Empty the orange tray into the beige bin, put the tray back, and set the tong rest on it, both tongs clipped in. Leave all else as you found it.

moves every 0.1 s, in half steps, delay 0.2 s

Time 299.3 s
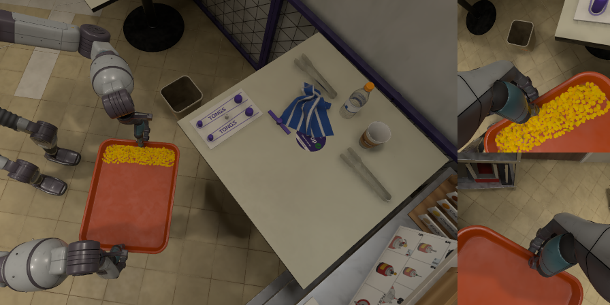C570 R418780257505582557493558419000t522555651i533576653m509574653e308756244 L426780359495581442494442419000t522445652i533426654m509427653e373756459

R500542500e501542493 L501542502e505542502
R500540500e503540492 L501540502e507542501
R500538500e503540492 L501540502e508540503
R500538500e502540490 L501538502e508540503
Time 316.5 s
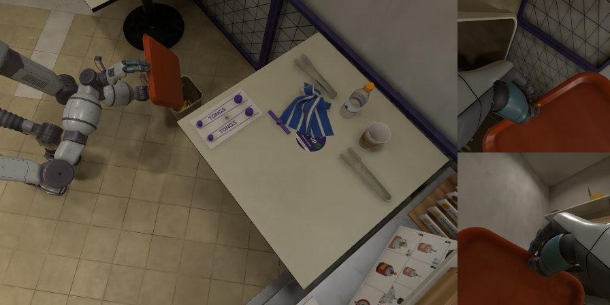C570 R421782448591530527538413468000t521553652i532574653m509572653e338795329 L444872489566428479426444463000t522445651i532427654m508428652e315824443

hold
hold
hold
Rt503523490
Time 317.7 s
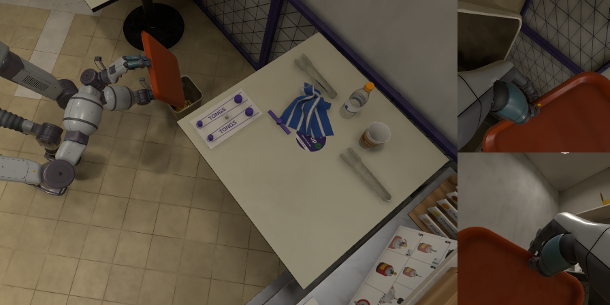C570 R422780453590530533538410480000t521553652i533574653m509572653e341792328 L444872490565424492428443461000t522446651i532427654m508428652e317824437

R497468544481474489500e527470487 L506506490479474492500e547484440
R494470543481474487500e517482490 L505506491476474492500e549480445
R492472544481474489500e516480492 L504506489476476492500e546478452
R490472545481474489500e527466492 L506506490476476492500e543478460
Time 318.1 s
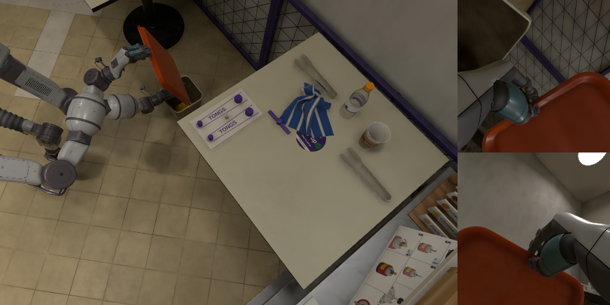C570 R422776463585530544533406500000t522553652i533574653m509572653e345787326 L445871490559420514432442456000t522446651i532427654m508428652e325822424

R489474541482476491500e532460493 L507506492479478492500
R490476534487480491500e521474497 L506506490482480495500
R492480521492486493500e508490498 L505506491488488497500
R493482508
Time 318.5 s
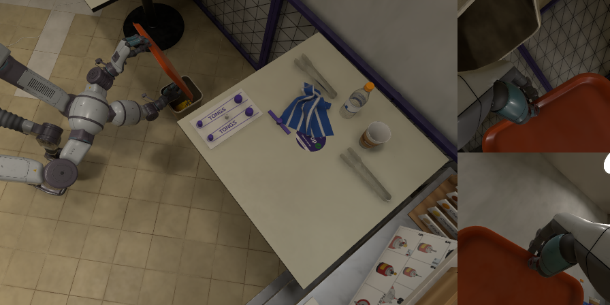C570 R421774472578532553526405518000t522553652i533574653m509572653e350782325 L445870490549420534435440454000t522446652i532427654m508428652e333818416

Le512494501
R496484500 L500510496498500501500
hold
L500510496
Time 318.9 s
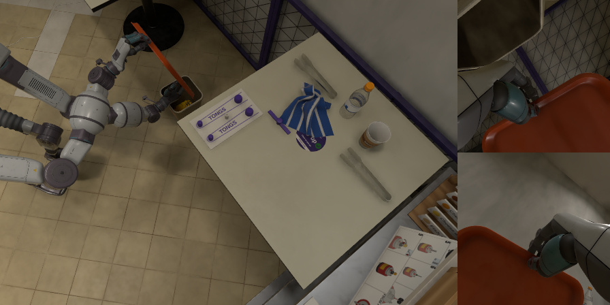C570 R421773474577532556523405522000t522553652i533574653m509572653e350781325 L445870490547421539436439453000t522446652i532427654m508428652e336816413

hold
hold
R496484495 L498510492
R496488478505506502500 L493514486503506505500
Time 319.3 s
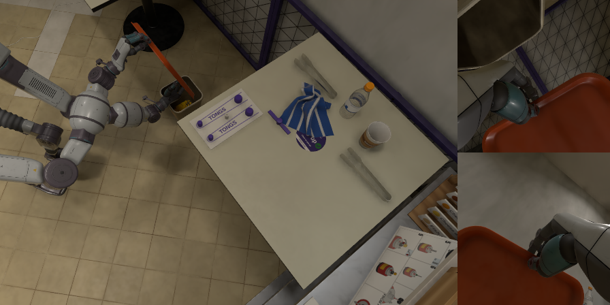C570 R421773475577532556523405522000t522553652i533574653m509572653e350781325 L445870490547421539436439453000t522446652i532427654m508428652e337816413

R495492458512512506500 L486518476508512507500
R495498438516516506500e472536469 L478522464511516510500
R495500425517520507500e469538464 L476522458512520512500
R495504416518522509500e463540460 L473522457515522513500e435526494
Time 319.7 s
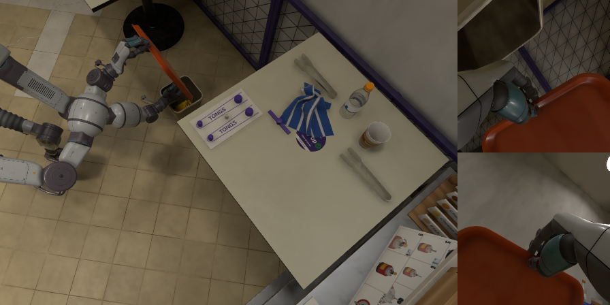C570 R421774469578532553528405516000t522553652i533574653m509572653e348784323 L444871487551420533435439454000t522446652i532427654m508428652e334817412

R493504415520522508500e459542464 L475522457515522513500e430526507
R493506415520522508500e457540465 L476520458518522514500e428526512
R493506417520522508500e456540468 L477520460518522514500e430524516
R494508414518522509500e455538471 L477518462517522512500e430522520
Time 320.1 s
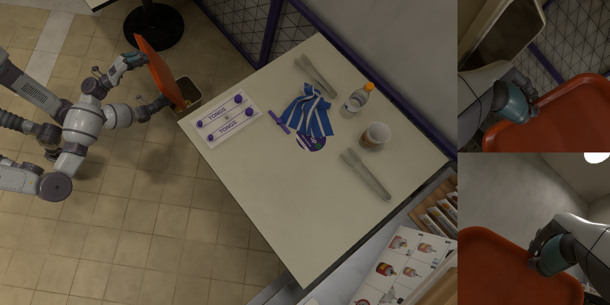C570 R420778452583532545536407501000t522553652i533574653m509572653e341792315 L439874478561422516433439457000t522446652i532427654m508428652e322822410

R493510415518524509500e455536471 L479518461515522513500e431518527
R493510415518524509500e454534473 L480516463516522515500e431516531
R491510416518524509500e455532475 L482514462518522514500e435514531
R490512414518524509500e455530475 L482514462518522514500e445510524
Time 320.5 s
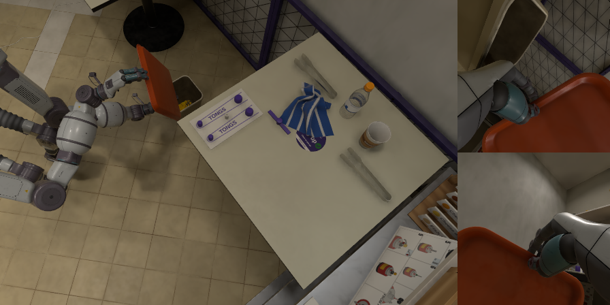C570 R420782434587534536542411483000t522553652i533574653m509572653e332800309 L436876469568427497432439460000t522446652i532427654m508428652e307827414

R492514413518524509500e453528476 L484512461518522514500e451506519
R490514414518522509500e454528478 L486510462518522514500
R490516414518524509500e454526478 L487510464518522514500
R488516415518524509500e455524480 L489508463518522514500
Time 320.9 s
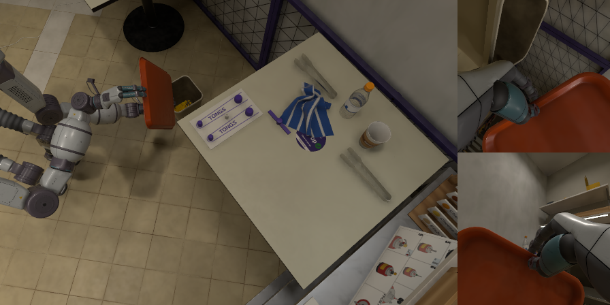C570 R418787416588538527546418466000t522553652i533574653m509572653e322806303 L433877460572434477432438462000t522446652i532427654m508428652e295829418

R488516415518524509500e454522482 L491506462518522514500
R486516416519524511500e454522482 L493506461518522514500
R486518416516524510500e456520481 L493504461518520514500
R486518416516524510500e456518483 L495502462518520514500
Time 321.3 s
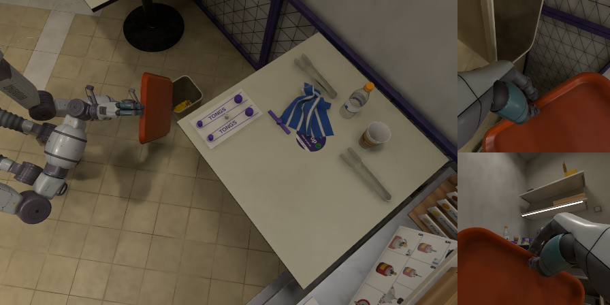C570 R416792399589542519546427449000t522553652i533574653m509572653e313811299 L431878451572445459431436465000t522446651i532427654m508428652e287830424

R485520414516524510500e456518483 L496502460518522514500
R484520417518524509500e457516485 L498502459517522512500
R484522417516524510500e457516485 L498500459518522514500
R486522416517524512500e460512486 L503498456518520514500
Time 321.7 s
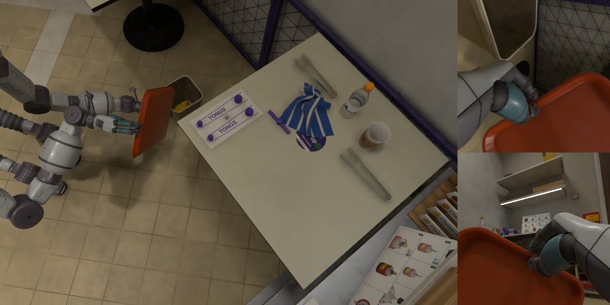C570 R413797382587548511542438434000t522553652i533574653m509572653e304815295 L430878442569457442432435468000t522446651i532427654m508428652e279829432

R488520415517522512500e464510484 L504498454518520514500
R498518412516522515500e471506481 L507496450517520516500
R509518407515520517500e479502479 L508496447518518520500
R525510404514518520500e492496475 L514492442517516521500
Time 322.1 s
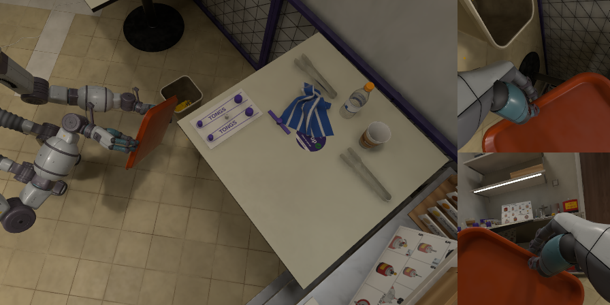C570 R411803365584554504536450421000t522554652i533574653m509573653e295817291 L430877431563470428433432470000t522446651i532427654m508428652e276828444

R535508406514514520500e500490473 L514492440515512522500e532464622
R534502424510510517500e508488476 L511492453513508518500e539462610
R531500443506506513500 L508494465510504515500e540466587
R527498454505504511500t503522490i498492497m499491495 L507496472506502513500e536474562
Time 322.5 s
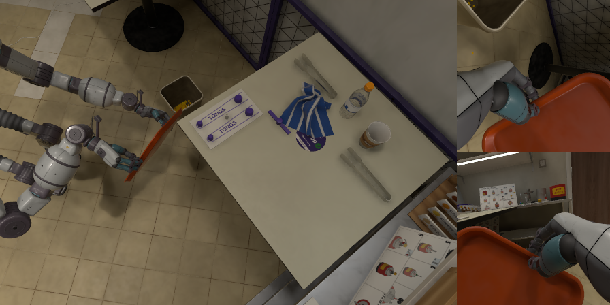C570 R416807346576565503534464413000t522554651i533574653m509573653e293817287 L433876419558487420440426469000t521445651i532427654m508427652e278823465

R528498456505502511500 L507494472505502511500
R537498447504502513500 L509492467507504514500
R552498433506502517500e530478479 L512490456509502518500
R565500422508502521500e541472474 L516486450510500522500
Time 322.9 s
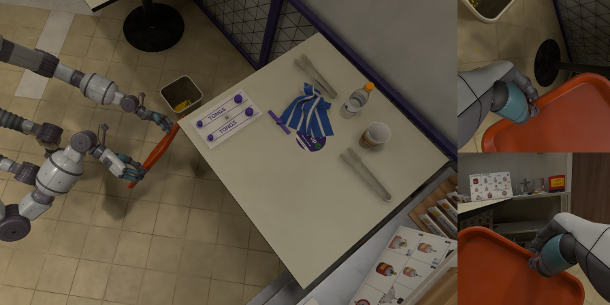C570 R422808337570571504535471411000t521554651i532574653m508573653e296814283 L434875412557495418446423467000t522445651i532426654m508427652e285818477

R575500415509502523500e547466473 L519482442511498523500
R575500411511500523500e550464474 L521478441512500525500e522520425
R571498408512502525500e550462474 L517470439513500527500e539508461
R560498407513504527500e547462478 L514458442515502526500e548500490
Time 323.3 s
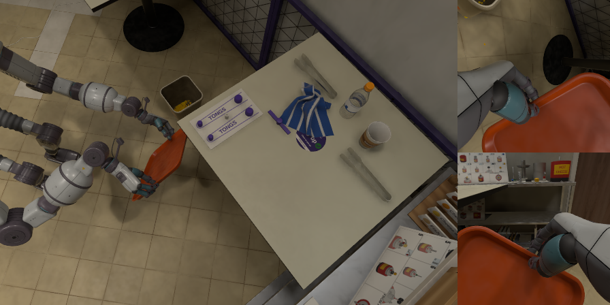C570 R436809321558581508538482409000t521554651i532574653m508573653e303809279 L437872401556510418458418462000t522445651i532426654m508427652e283826457

R547492409514504524500e541464478 L507448446517504525500e550500489
R531490412516506524500e533466477 L501440451517506525500e550500485
R518488416516508524500e527470478 L494432454518508524500e553498486
R502484421517510521500e520472477 L492422460517510523500e558494492
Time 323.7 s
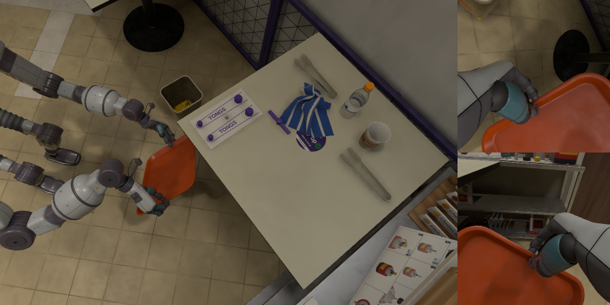C570 R446810304543589516538499408000t521554651i532574653m508573653e313802275 L439864389551528419473416454000t522445651i532426654m508427652e291827452

R487482426517510521500 L485416465519512522500e563490497
R475480430518510520500 L482412467518512520500e568488498
R468478433518512520500 L480410467520514519500
R463480436518512520500 L483408468520514519500
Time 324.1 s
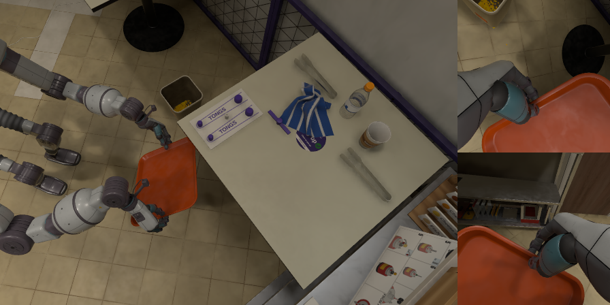C570 R445807289530592526531516406000t521554651i532574653m508573653e317796270 L437849382541546421483419444000t521445651i532426654m508427653e302826449

R461478437518512518500 L482406467518514520500
R459480438518514520500 L483408464519514522500
R457480438517514521500 L484408461519516522500e600466472
R458480445516512519500 L486412462518514520500
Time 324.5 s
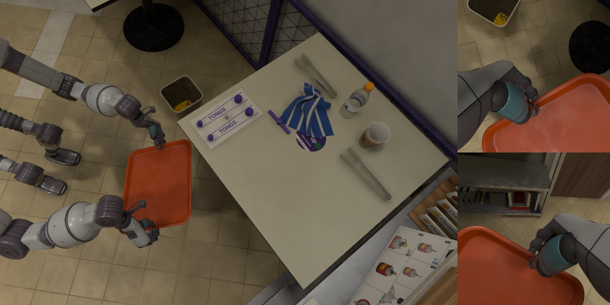C570 R437804277521591537520533408000t521554651i532574653m508573653e317794266 L432831375527561425489425435000t521445651i532426654m508427653e318823446

R466484456514508515500 L492428469516512515500e588460489
R472488465511506513500 L493444472512510512500e598440546
R475490472508506512500e495480467 L496454478510510511500e609420583
R476488474510506511500t504520491i499490496m500489495e487462440 L494452478510510511500e614402585
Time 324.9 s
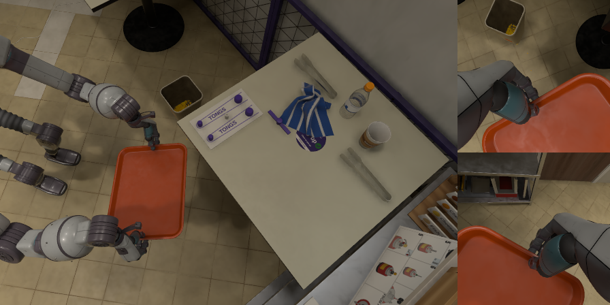C570 R429800267513588546509545411000t521555651i532575653m508573653e316792263 L429815368514572432492432427000t521445651i532426654m508427653e336816441

R469488468511508513500e477446420 L491442471511510513500e620384569
R464486462513508514500e474438417 L491434467514510515500e624368551
R463488464513508514500e473446431 L492440470514510515500e607376529
R471490472512508512500e479456448 L495452476511510513500e581398512
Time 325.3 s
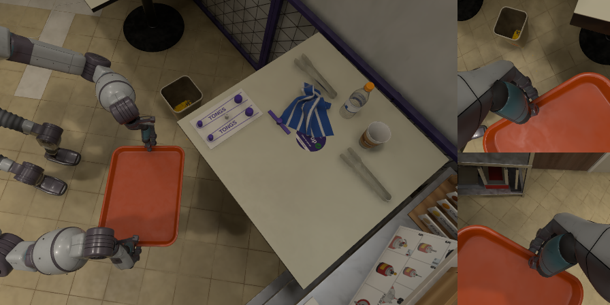C570 R423798261508585551500552414000t522555651i533574653m509574653e314785252 L427805363505578437493438422000t522444651i533426654m508426653e359797456

R481492483e486472467 L498468486507508510500e549434505
L498484496503504505500e521468503
R499498498501500502500 Le504492505
hold
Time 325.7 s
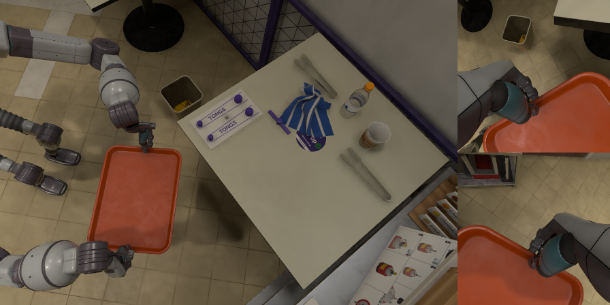C570 R418796257505582557493557418000t522555651i533574653m509574653e309776241 L426797359497582443494443418000t522444651i533426654m508426653e376776460

L501500502
hold
hold
hold
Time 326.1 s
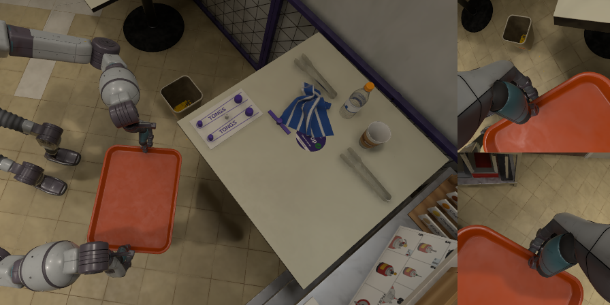C570 R418796257505582558493558419000t522555651i533574653m509574653e310776241 L426797359496582443494442418000t522444651i533426654m508426653e377776460

hold
hold
hold
hold
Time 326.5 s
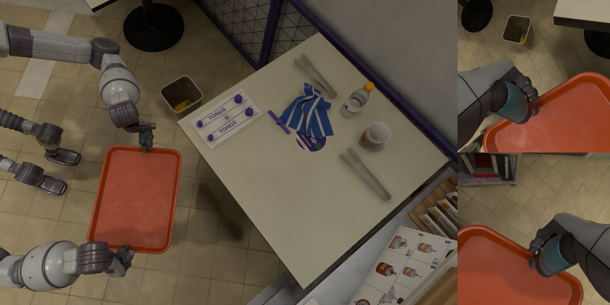C570 R418796257505582558493558419000t522555651i533574653m509574653e310775241 L426797359496582443494442418000t522444651i533426654m508426653e377776460

hold
hold
R499494498 L501494502
R501484497e498486501 L501484502e499484503
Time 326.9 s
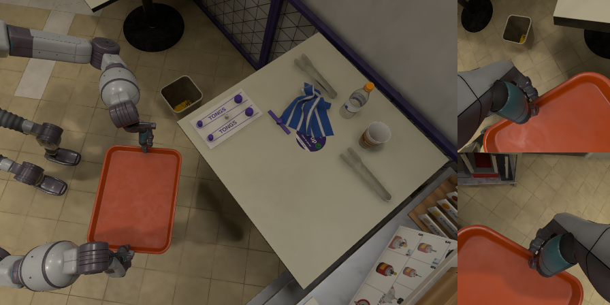C570 R418796257505582558493558419000t522555651i533574653m509574653e310775241 L426797359496582443494442418000t522444651i533426654m508426653e377776460

R501470497499500498500e497470504 L499470503e496470502
R499456498e498458505 L498456501e494456501
R499448498e499456507 L498450501e495454498
R501444497e503454507 L501446502e496454497
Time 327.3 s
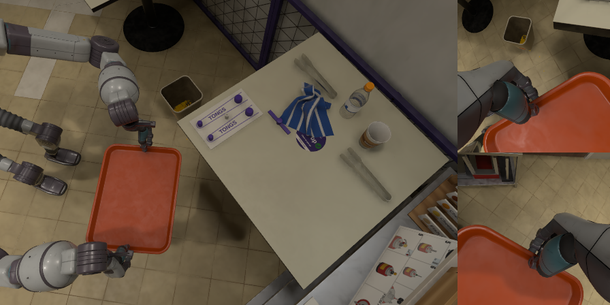C570 R418792257505582558494558419000t522555651i533574653m509574653e310773241 L426792359496582442494442419000t522444651i533426654m508426653e376773460

R502452499e502456508 L501452502500500500500e495458498
R502456499e501456506 L499456503e494456501
R499458498e498458505 L499458503e494456501
R499456498e498458505 L499458503e496456500
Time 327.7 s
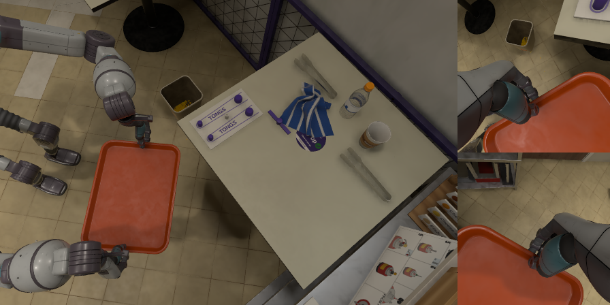C570 R418781257505582558494558419000t522555651i533574653m509574653e310763242 L426782359497581442494442419000t522444651i533426654m508426653e376763459

R499458498e500458504 L499458503e497456499
R499458498e500458504 L499458503e497458499
R499462498t503519492i499490497e497460504 L500462500e497458499
R501460497e499458503 L500462500e496458500
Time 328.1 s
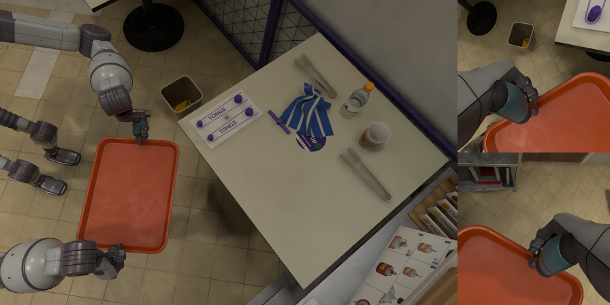C570 R418772257505582558494558419000t522555651i533574653m509573653e310754244 L426772359497581442494442419000t522444651i533426654m508426653e375754458

R501458497e500458504 L498460501e496458500
R500458500e500458504 L499458503e496458500
R498460501e497458504 L499458503e496458500
R497460499e498458505 L498458501e496456500
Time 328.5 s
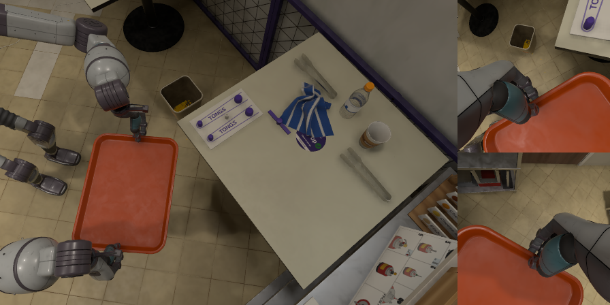C570 R418763257505582558494558419000t522555651i533574653m509573653e310745244 L426764359497581442494442419000t522444651i533426654m508426653e374745458

R499464498e496458506 L498466501e494458501
R500476500e496464506 L498476501e492464502
Re495480504 L497492504e495480503
R498502501
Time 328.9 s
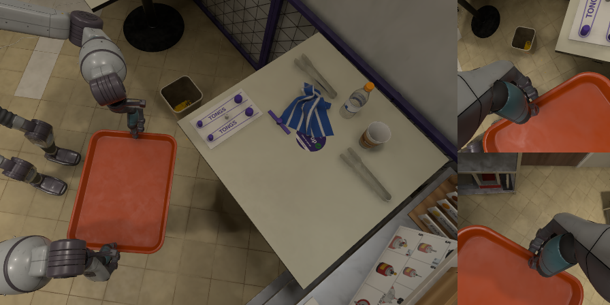C570 R418755257505582558493558419000t522555651i533574653m509573653e309736246 L426756359496581442494442419000t522444651i533426654m508426653e373737458

hold
hold
hold
hold
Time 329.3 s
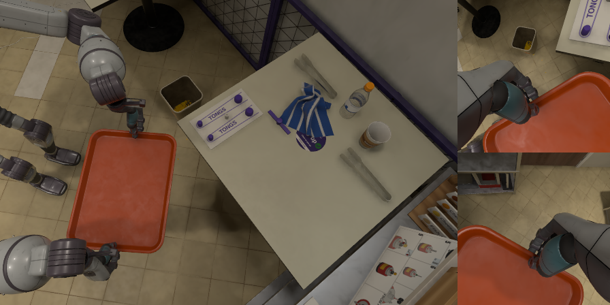C570 R418756257505582558493558419000t522555651i533574653m509573653e309734246 L426756359496582442494442419000t522444651i533426654m508426653e372734458

R499496498 B500499500
B502498502
L500498500 B503496503
B505493505
B507491506
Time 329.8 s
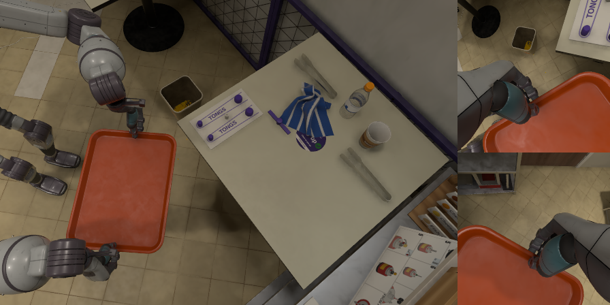C570 R418755257505582558494558419000t522555651i533574653m509573653e309734246 L426756359496581442494442419000t522444651i533426654m508426653e372734458

B508488508
B509486509
B511484511
B513483513
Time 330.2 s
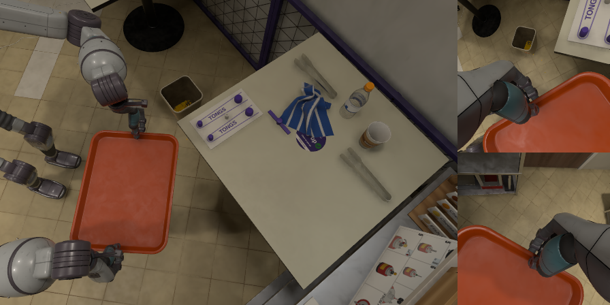C570 R422755256504582558495558419000t522555651i533574653m509573653e313734243 L428756358497581442495442419000t522444651i533426654m508426653e372734456

B515481514
B516478515
B517476517
B518474518
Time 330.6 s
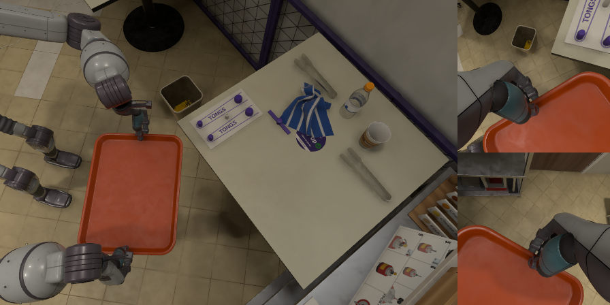C570 R429755254502582558498558418000t522555651i533574653m509573653e321734237 L432756356500581442498442419000t522444651i533426654m508426653e373734452

B520473519
B521471520
B523470522
B524468523
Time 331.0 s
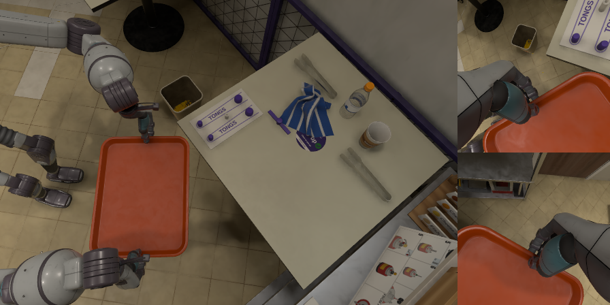C570 R440755251499582558502558418000t522555651i533574653m509573653e333734229 L438756354502581442502442419000t522444651i533426654m508426653e373734446

B525467524
B525465525
B526464525
B527463526
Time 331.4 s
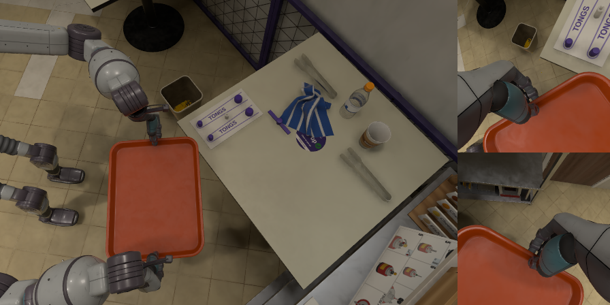C570 R455755250495582558507558419000t522555651i533574653m509573653e349734220 L445756352506581442508442419000t522444651i533426654m508426653e375734440

B528463527
B529462528
R502498499498500501500 L501500502501500502500 B530461528
B530460528
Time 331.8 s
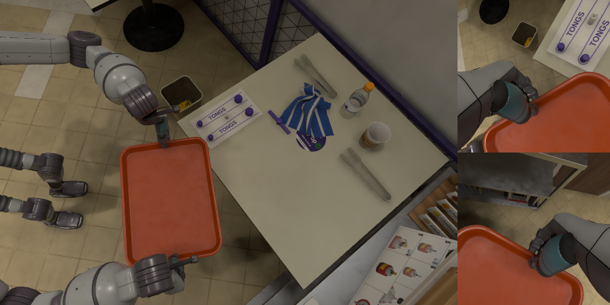C570 R471755248491582557514558420000t522555651i533574653m509573653e368734211 L454756349511581443514442420000t522444651i533426654m508426653e377734432

B530459529
B530459529
B531459530
R500498500 L499498503 B531459529
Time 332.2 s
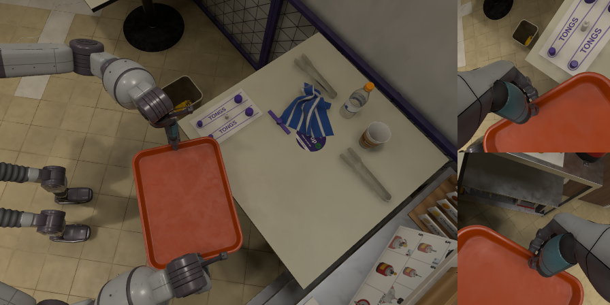C570 R490755249486582556520557421000t522555651i533574653m509573653e390734203 L464756348515582444521442421000t522444651i533426654m508426653e381734423

B531459530
B531459529
B530459529
B530459529
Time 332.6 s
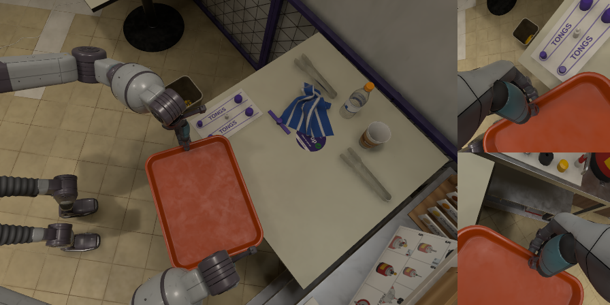C570 R508755251481582554527557423000t522555651i533574653m509573653e413734197 L474756347520582446528442423000t522444651i533426654m508426653e385734415

B530460529
B530460528
B529461527
B528462527
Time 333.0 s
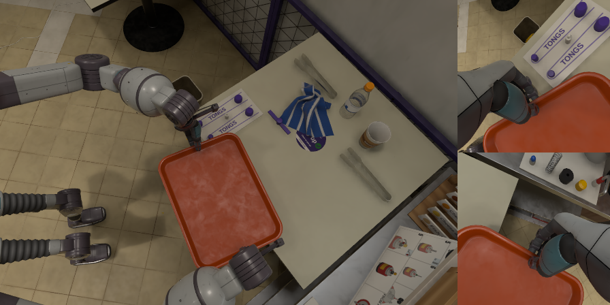C570 R527755254476582552533558425000t522555651i533574653m509573653e437734192 L484756347524582448534442426000t522444651i533426654m508426653e390734408

B527463527
B526464526
B526466525
B525467524
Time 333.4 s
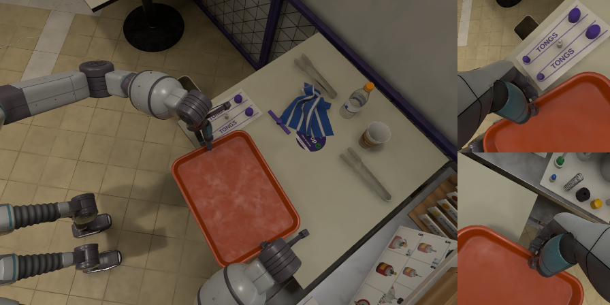C570 R544755258472582550539558428000t522555651i533574653m509573653e459734189 L494756348528582450540442429000t522444651i533426654m508426653e395734401

B524468523
Rt503518492m499488494 B522469522
B521471520
B520472519
